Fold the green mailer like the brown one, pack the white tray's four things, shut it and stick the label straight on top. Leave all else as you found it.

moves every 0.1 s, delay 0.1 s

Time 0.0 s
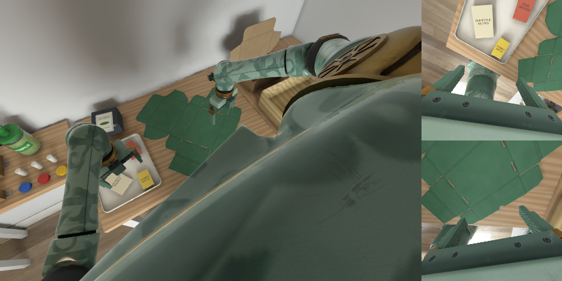C561 R513660374500600499568501574110e569567346 L431646305500600500567500574110e442596233 E453561

hold
E510498
E534494
E567487
E599481
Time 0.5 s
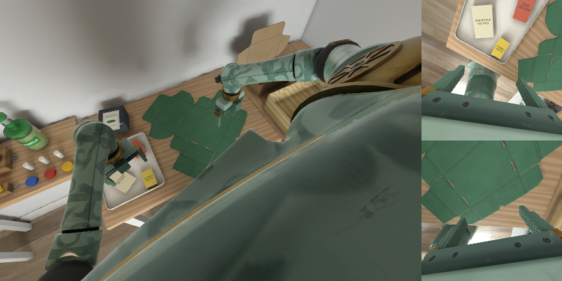C560 R530660372499600499576501565110e582567337 L439647312500600500576500565110e442596240 E460559

E621477
E627476
E616478
E590483
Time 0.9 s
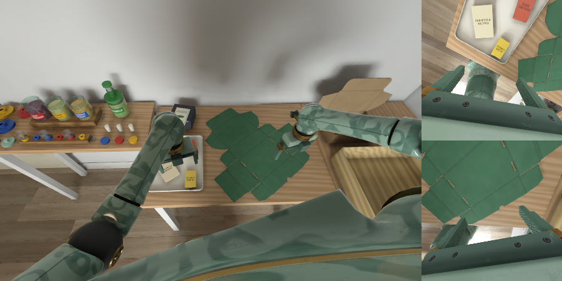C554 R594662339499600499598501519110e621569283 L486648332500600500598500519110e453598268 E489554

E554490
hold
hold
hold
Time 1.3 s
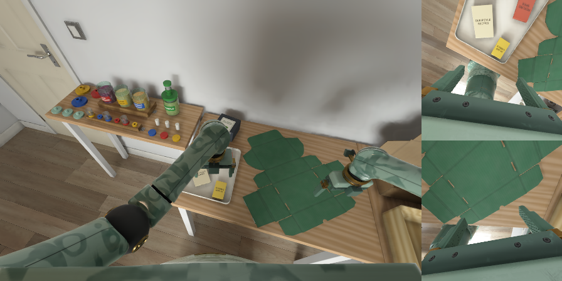C552 R611662319499600500600501501110e629570259 L504649332500600500600500501110e460598276 E500552

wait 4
R499500500 L499500500
R497500500 L497500499 B500498499
R496499501 L495499499 B500497498
R495499501500499500500 L495499499500499500500 B501496498
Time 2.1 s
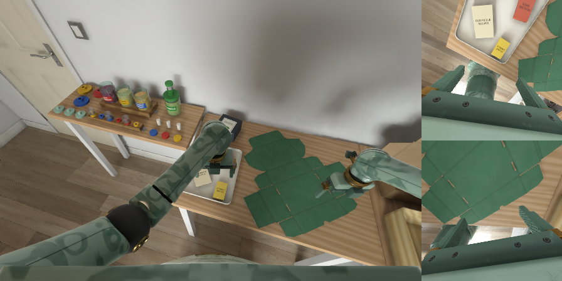C552 R611662319499600500600501500110e629570259 L504649332500600500600500501110e460599275 E500552

R493500501 L494500500 B501496497
R492500502 L492500500 B501495496
R490500503500499500500 L490500499500499500500 B500493496
R489499502 L489500498 B501492496
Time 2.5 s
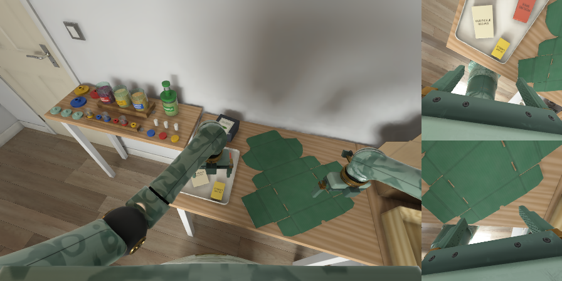C552 R608662320499600499600501501110e628571260 L501649332500600500600500502110e458600274 E500552

R489499502500499500500 L488500498500499500500 B501492495
R487500503 L487499498500499500500 B501491494
R485500504500499500500 L485500498500499500500 B501490494
R484500503500498500500 L484500498500498500500 B501489493
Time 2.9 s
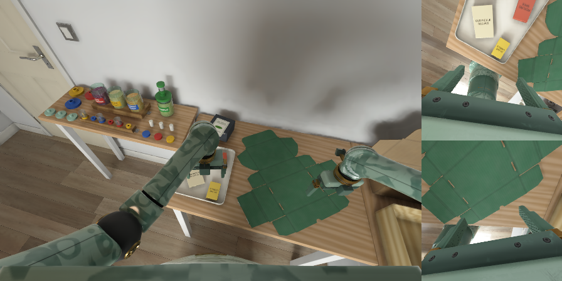C552 R603662321499600499600501503110e626573262 L495649331500600500600500503110e454602272 E500552

R484500503 L483500498 B501488493
R483500503500498500500 L483500498500499500500 B501487492
R482500504 L481500497500498500500 B502487492
R480500504500498500500 L480499497 B502486491
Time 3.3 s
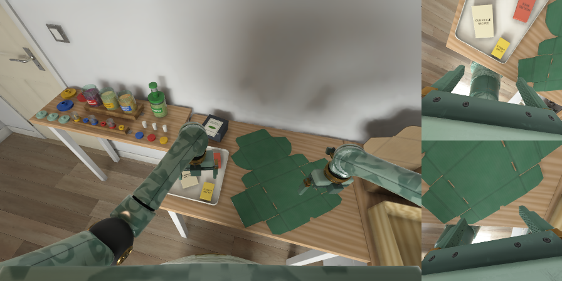C552 R595662323499600499600501506110e624575264 L488649331500600500600500506110e450604269 E500552

R479499504500498500500 L478500497499498501500 B502486491
R479499504 L479500497 B501485491
R478500503500498500500 L479500496500498500500 B501485491
R477500503 L477500496500498500500e483503493 B502484490
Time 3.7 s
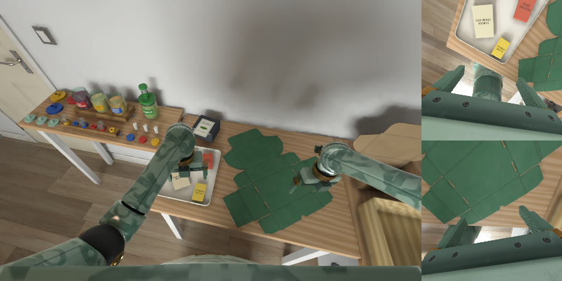C552 R587662324499600499600501508110e620578267 L478649329500600500600500508110e445606266 E500552

R477500504500498500500 L476500496500498500500 B502484490
R476500505500498501500 L476500497500498500500 B502483490
R476500503500498501500 L476500495500498500500 B502483490
R477499502500498500500 L477499495500498500500 B502483489
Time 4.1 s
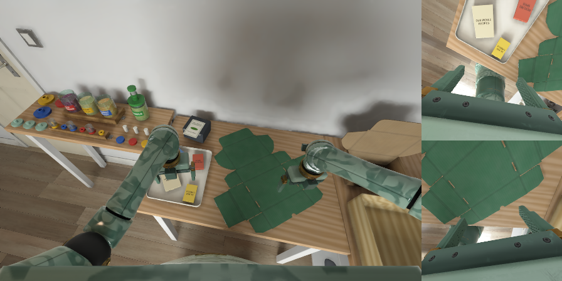C552 R576662326499600499599501511110e616581271 L468649328500600500599500511110e438607263 E500552

R476499503500497500500 L477500494500498500500 B502483489
R475500503 L475500495500497500500 B502483489
R475500503500498500500 L475500495 B502483490
R475500503500498500500 L475500495499498500500 B501483490
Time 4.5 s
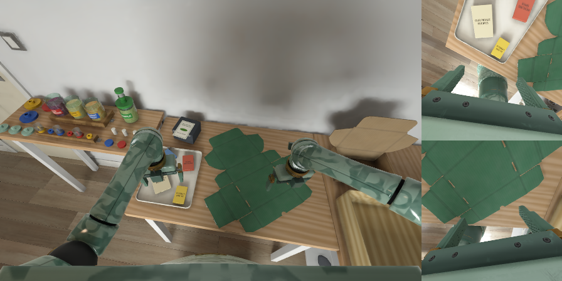C552 R566662327499600499599501514110e610583275 L458649325500600500599500515110e432608259 E500552

R475500502501498500500 L476500494499498501500 B501483489
R476500501501498500500 L477500493500498501500 B502483489
R477499502500498500500 L477500494500497500500 B502483490
R477499503500498500500 L477500494 B502483490
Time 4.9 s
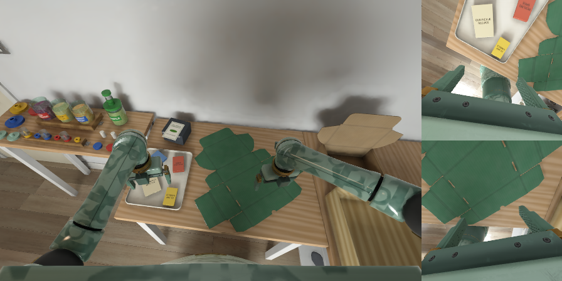C552 R555662328499600500598501518110e604586279 L447649323500600500598500518110e426608255 E500552

R477500501500498500500 L477500494500498500500 B502484490
R478500500500498500500 L478500493500498500500 B502485490
R478500501500498500500 L479500494500498500500 B501485491
R479499501500498500500 L480500494500498500500 B501485491
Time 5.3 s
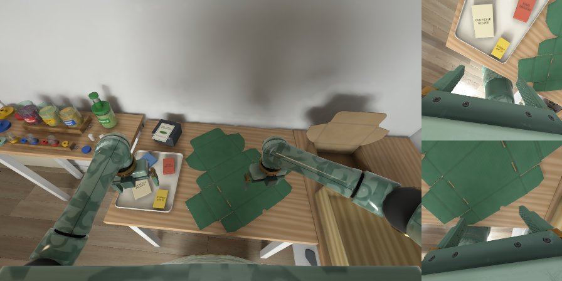C552 R545662329499600499598501521110e597588281 L438649320500600500598500521110e420607251 E500552

R480499501500498500500 L481500494500498500500 B502486492
R482500500 L482500494 B502487492
R482500500500499500500 L482500495500499500500 B501488492
R482499500500498501500 L483500495500498500500 B501488492
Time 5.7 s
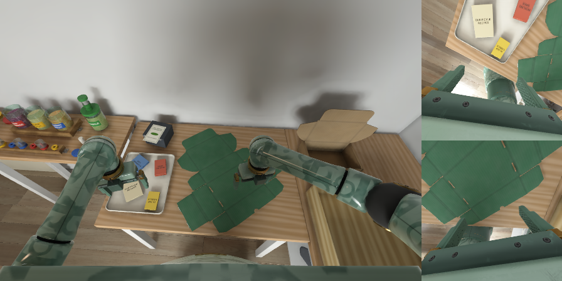C552 R537662329500600499597501523110e591589284 L430649318500600500597500523110e415606248 E500552

R484499500 L485499494 B501489493
R486500500500499500500 L487499495500499501500 B501489494
R487500500500499500500 L487500496500499501500 B501490494
R487500500500499500500 L488500496500498500500 B501491495
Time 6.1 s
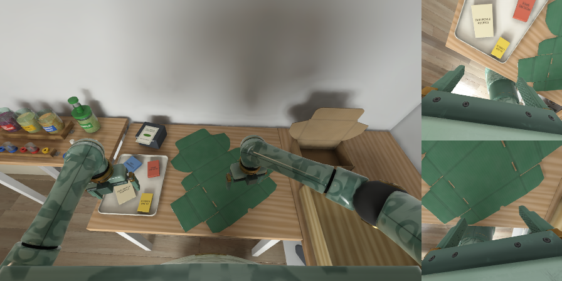C552 R530662329499600499597501525110e586590285 L423649316499600500597501525110e412605245 E500552

R489500500500499500500 L489500496 B501493496
R490499499 L490500496 B501494496
R492499499500499500500 L492500496 B501494496
R493499500 L494500497500499500500 B501495497
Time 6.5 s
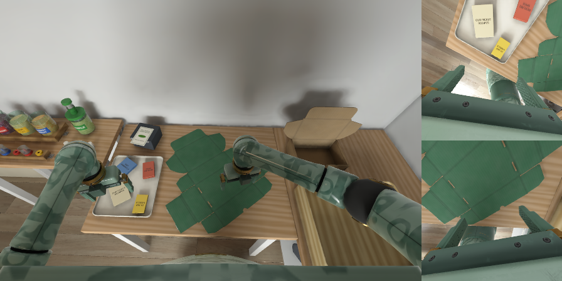C552 R526662329499600499597501526110e583590286 L419649314500600500596500527110e409605243 E500552

R495500500 L496499498 B501496498
R496500500 L496499499 B500497498
L497500499
R499499499501499500500
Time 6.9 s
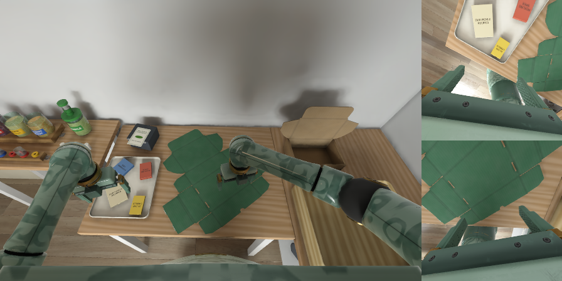C552 R524662329499600499596501527110e580590287 L417649313500600500596500528110e408604242 E500552

hold
R500500500500500500500
hold
hold
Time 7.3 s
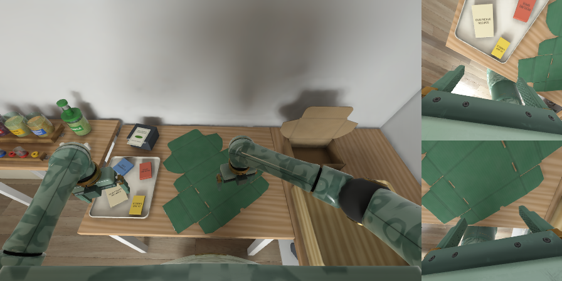C552 R524662329499600500596501527110e581590287 L417649313500600500596500528110e408604242 E500552

hold
R499500500500495500460 L503500501501502499460
R497501501500489500460 L507501504502504498460
R495502501500482500461 L514504508503508497460
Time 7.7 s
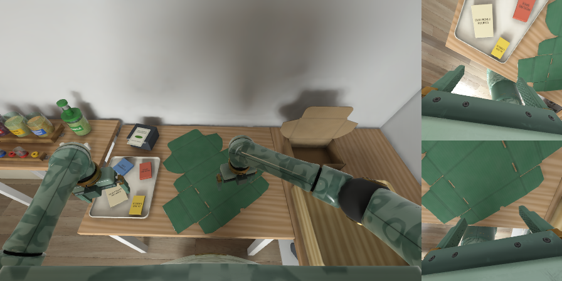C552 R523662330499600499595501532084e580590287 L418649314501600501597499526093e408604242 E500552

R493503502500476500500 L520505512505511496460
R493504503500472500500 L527506516506515494460
R493503503500471500500 L532508519508517493460
R492503502500471500500 L534509520508518492500
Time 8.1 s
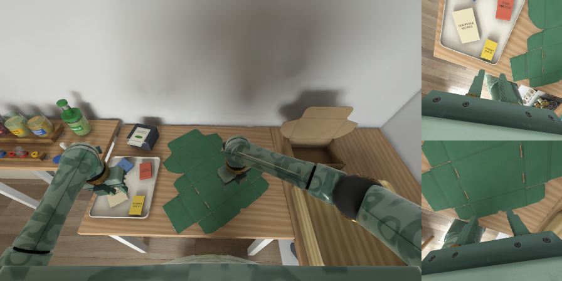C552 R520664331499600499577501564060e576589289 L427652320509599507599491507016e412606245 E500552

R492503502501471500500 L534508520508519492500
R492504502501471500500 L534508520509519492500
R492504503500471500500 L533508521509519492500
R493503503500470500500 L534508521509519492500
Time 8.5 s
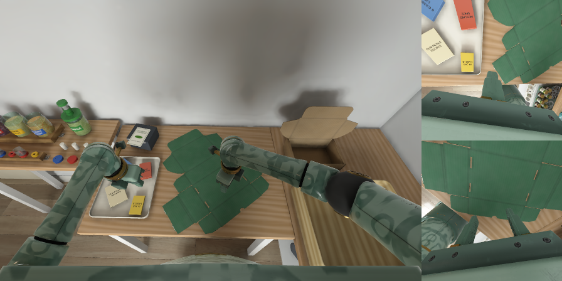C552 R517666332500600500542501591060e572589291 L442656329523596515595480477000e416606251 E500552

R492503502500470500500 L534508521509519492500
R493504502500471500500 L534509520508519492500e517500518
R492503502500471500500 L534509520508519492500e518499520
R492503503501471500500 L534508520508519492500e518497522
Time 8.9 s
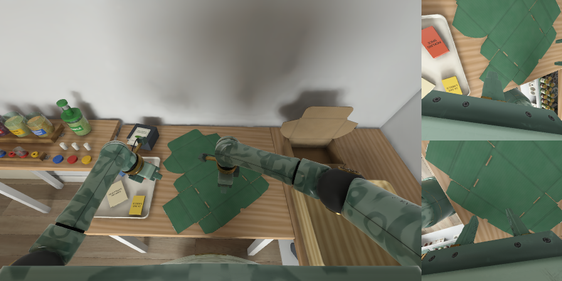C552 R514667333500600499499501600060e568588292 L457660338539591517582474449000e423606259 E500552

R492503503501471500500 L533508519508519492500
R493503502500471500500 L529507517507516493500
R493503502500473500500 L523505514506513495500
R494503501500479500500 L516503509505509497500
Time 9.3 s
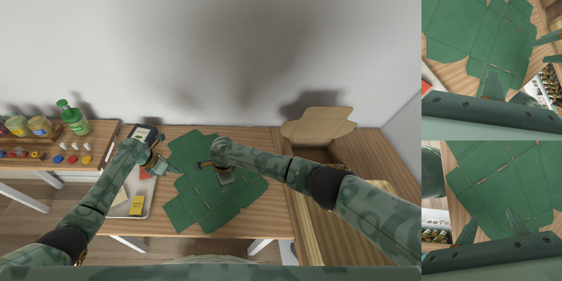C552 R510669334500600500457500590060e563587293 L470663346552584514563473427000e430604269 E500552

R496502501500486500500 L510501505503505498500
R498500500501493500500 L504501502501502499500
hold
hold
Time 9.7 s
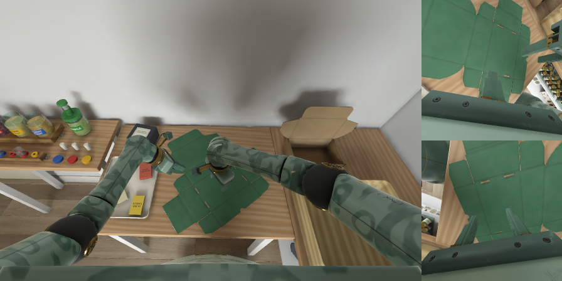C552 R509670334500600500441500581060e562587293 L474664348556582513556474422000e432603271 E500552

hold
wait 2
L500499500
R500499500e502502503 Le499505499
Re503504503
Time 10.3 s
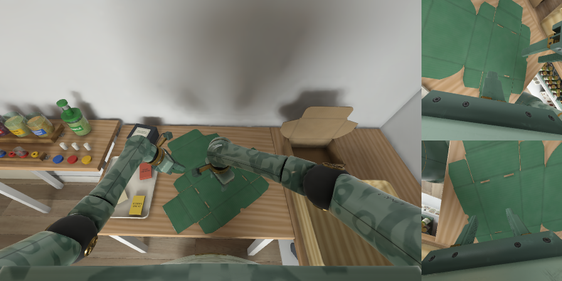C552 R509669334500600500442500581060e563587293 L474664348556582513557474422000e431603271 E500552

Re504505503 Le497508498
Re504505503 Le497508499
Re505507503 Le497510498
Re505508503 Le497512499
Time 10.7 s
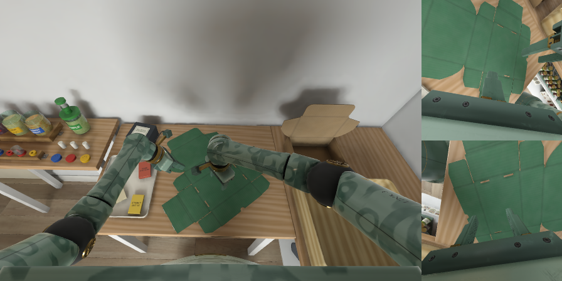C552 R509665334500600501442500581060e565585294 L474660348555582513557474422000e430603270 E500552

R500499500e506509504 Le496513499
Re506509504 Le496514499
Re506510504 Le496515499
Re506511505 L500498500e496515500
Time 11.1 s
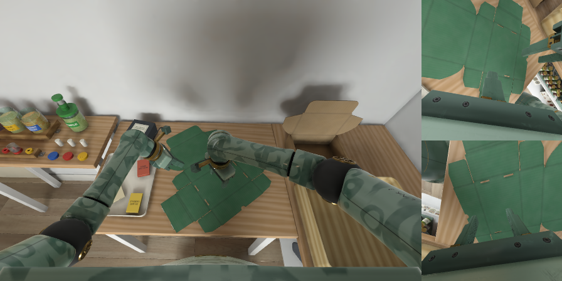C552 R509659334500600501442499581060e568584295 L474654347555582513557474422000e429603269 E500552

Re506511505 Le495516500
R500499500e506512506 Le495517501
Re506512506 Le495518501
Re506513507 Le495519502
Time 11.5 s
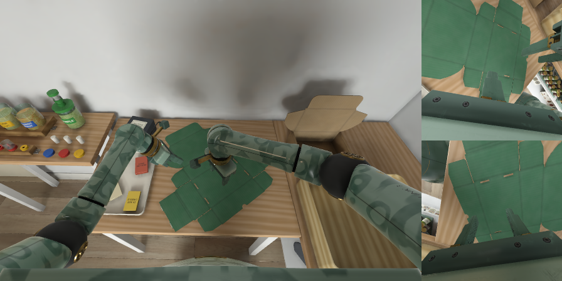C552 R509652333500600501442500581060e571581297 L473646346555582513557475422000e427603269 E500552

Re506513507 Le494519503
R500499500e506513507 Le494519503
Re505512508 Le494518504
Re505512508 Le494518505
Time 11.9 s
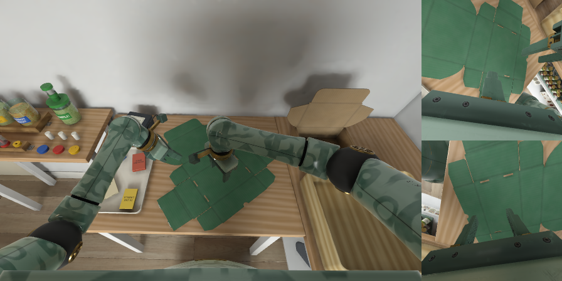C552 R509643332500600501441500581060e573578299 L473637345555582514557475422000e424602269 E500552

Re505512508 Le494518505
Re504512508 Le494518506
Re504511509 Le494517506
Re504511509 Le494517507
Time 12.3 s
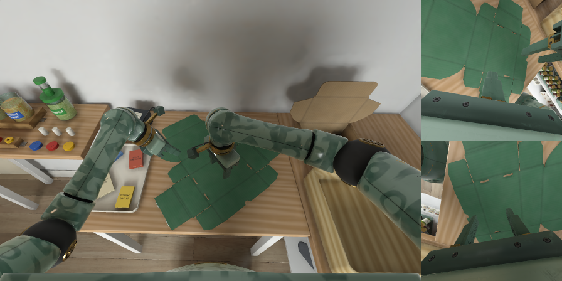C552 R509634330500600501441500581060e576574300 L473628343555582514557475422000e421601269 E500552

R499499500e503511509 Le493517507
Re503510509 Le493516508
Re503509509 Le493515508
Re503509509 Le493515509
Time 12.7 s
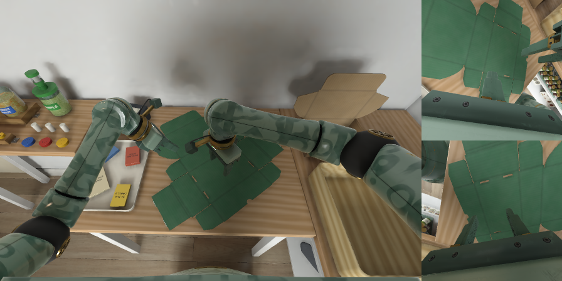C552 R509625328500600501441500581060e577570302 L474619341555582514557475422000e418599270 E500552

Re503509510 Le493515509
Re503509510 L500500499e493515510
Re503508510 Le492514511
Re502508510 Le491514511
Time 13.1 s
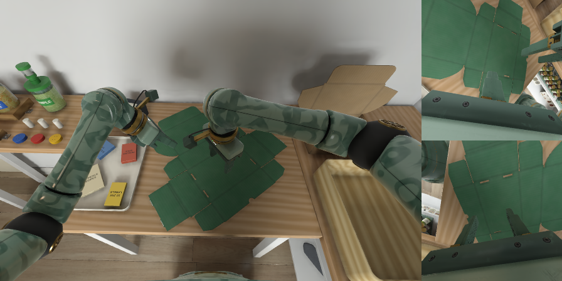C552 R509616325500600501441500581060e578564304 L473610339555582514557475422000e415596272 E500552

Re502507510 Le492513512
Re502507510 Le492512512
Re502507510 Le492512512
Re502506510 Le491511513
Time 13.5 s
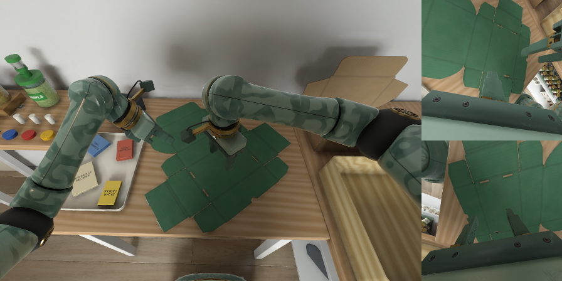C552 R509607322500600500441500581060e579559305 L473601336555582514557475422000e412593274 E500552

Re501506510 L500500499499500499500e491511513
Re501506510 Le492511513
R499500500e501505510 L500500500e492510514
Re501504509 Le493509513
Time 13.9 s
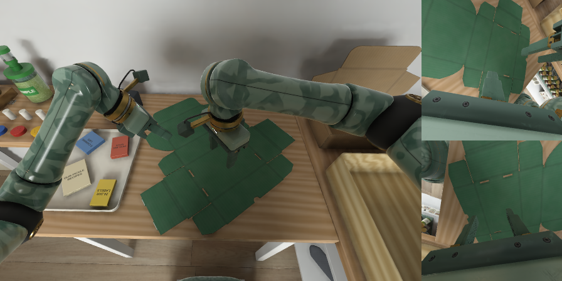C552 R509597318500600501441500581060e580552306 L474592332556582513557474422000e408588276 E500552

Re501504508 L500500500e494507511
Re501503506 Le495505509
Re501503505 Le496505508
Re501503505 Le496504507
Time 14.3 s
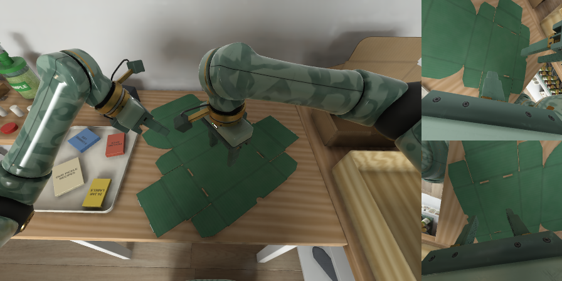C552 R509591316500600501441500581060e580547306 L474586329556582514557474422000e406585278 E500552

Re501503504 L500501499e497504506
Re501502503 Le498503505
R500501499
Re501502502 Le498502504
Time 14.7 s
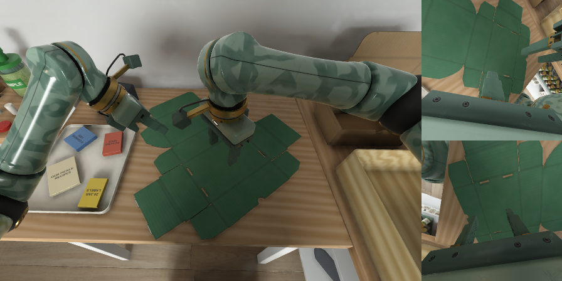C552 R509588314501600500441500581060e580544306 L474583328556582513557474422000e404583279 E500552

hold
L500501500
hold
hold
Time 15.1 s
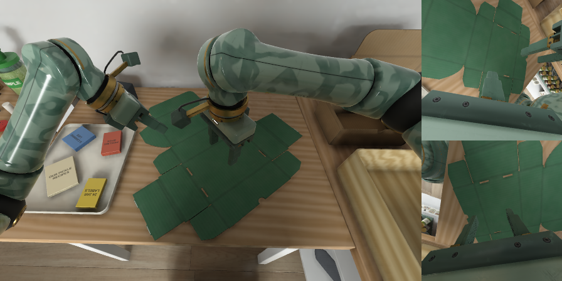C552 R509587314501600500441500581060e580544306 L474582327556582513557474422000e404582279 E500552

hold
hold
R500506499 L500507503
R500514499 L501516507
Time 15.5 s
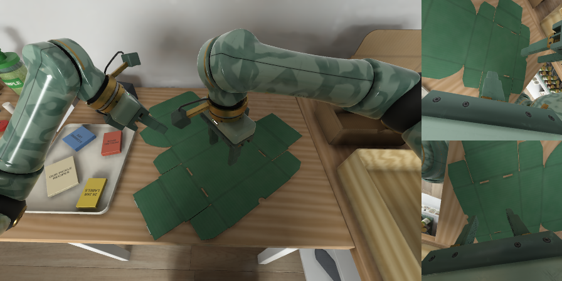C552 R509588314501600500441500581060e580544306 L474583328556582513557474422000e404583279 E500552

R501528499 L501530514
R502539500500500501500 L501541520e522525490
R501547499 L501550524e529527488
R501549499 L501553525e530524489
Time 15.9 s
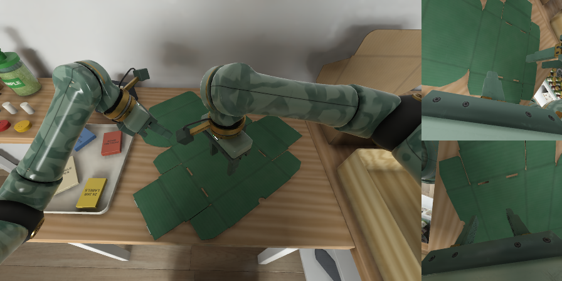C552 R509604314500600500441500581060e581557303 L474599336556582513556473422000e413591275 E500552

R501542498500500500500 L501546520e525517491
R501532499 L501536514501500501500e518512494
R501522499 L500526508e512508494
R501515499 L500518503
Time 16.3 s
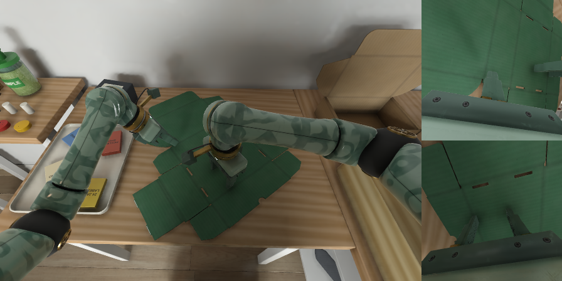C552 R509618313500600500441500581060e581568299 L474616342556582512556474422000e421597272 E500552

R500507500 L500509501
hold
hold
hold
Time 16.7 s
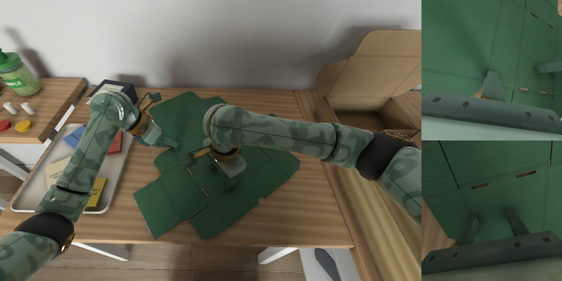C552 R509619314500600500441500581060e580568299 L474617343556582513556474421000e422598272 E500552

Le485494502
Le469485505
Le465479508
R500507500 L499506500e467476509
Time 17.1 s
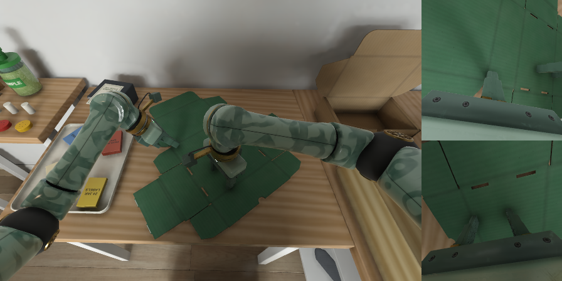C552 R509619314500600500441500581060e581568299 L474617343556581514556474421000e412592274 E500552

Le470473509
Le474472510
Le478471511
L498507500e481470511
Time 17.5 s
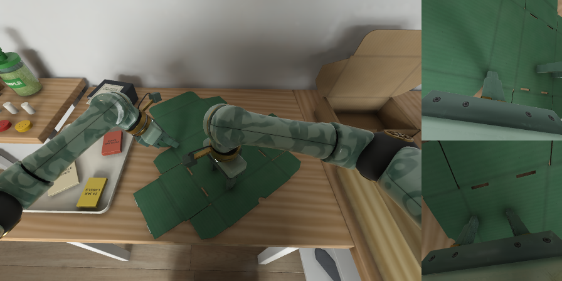C552 R509619314500600500441500581060e581568299 L475617343557581514556474421000e400580279 E500552

Le484470511
Le487470511
L498507500e490471512
Le493471512
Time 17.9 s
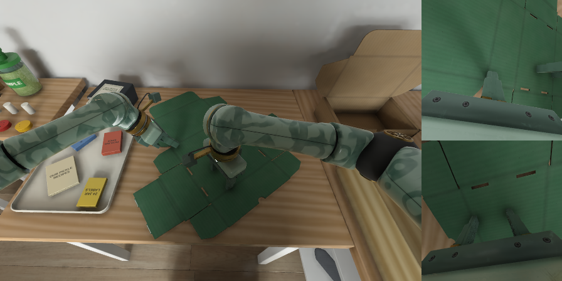C552 R509619314500600500441500581060e580568299 L475617343557581514556474421000e394567284 E500552

L498507500499499502500e495471511
L497507500e498479508
Le500491504
hold
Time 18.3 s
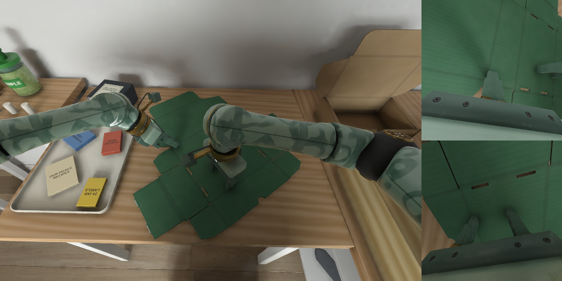C552 R509619314500600500441500581060e580568299 L475617343557581514556474421000e393558287 E500552

hold
R498506499500503500500 L499507504499503501500
R495506498500508500500 L501507509499508502500
R488506497500516501500 L505507518500514502500
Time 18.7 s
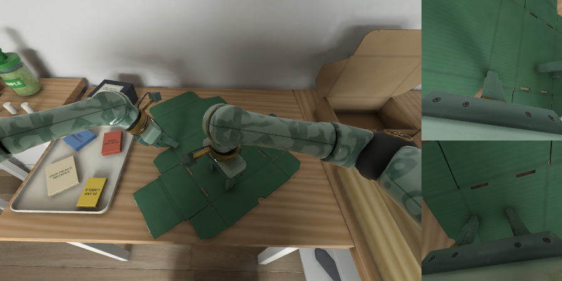C552 R509619314500600500446501584060e580568300 L475617345557582510552474418000e395558288 E500552

R484506496500522501500 L511507524500519501500
R481506497499526501500 L516507526500522501500
R500501502500500500500 L498501499500497500500
hold
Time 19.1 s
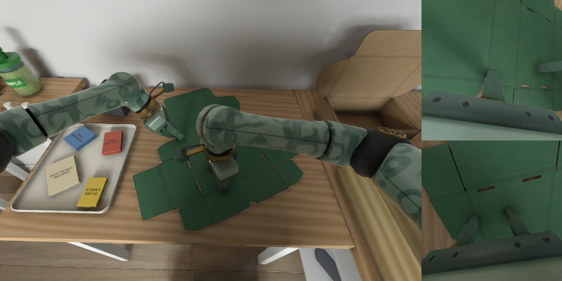C552 R506618312500600499456501590060e577567300 L477616350557582500538474411000e402559293 E500552

hold
hold
hold
R498503499500502500500 L502503500499502501500
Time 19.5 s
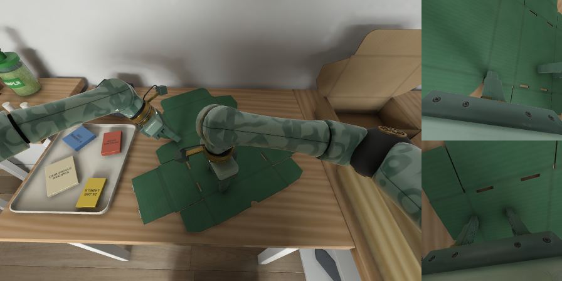C552 R506618313500600499456501590060e578567300 L476616348558582504542474413000e399559291 E500552

R495504497501505501500 L504505502499505501500
R488504494500513501500 L508505507499512501500
R481505491500521500500 L512505511500519500500
R478504494500525500500 L516505514500521500500
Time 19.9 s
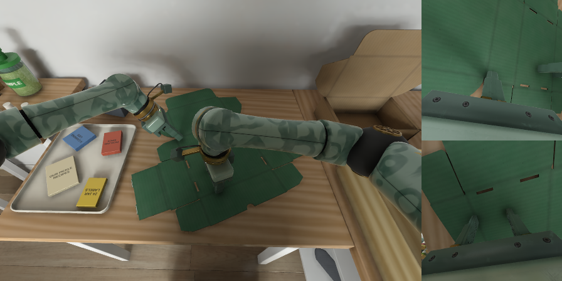C552 R502619311501600500472500596060e574566302 L478617351557582494527474407000e407559296 E500552

R479504497500527501500 L519505514500521500500
R484504500500522501500 L518505512500517500500
R489504501500515501500 L514506508500512500500
L509505504500506500500
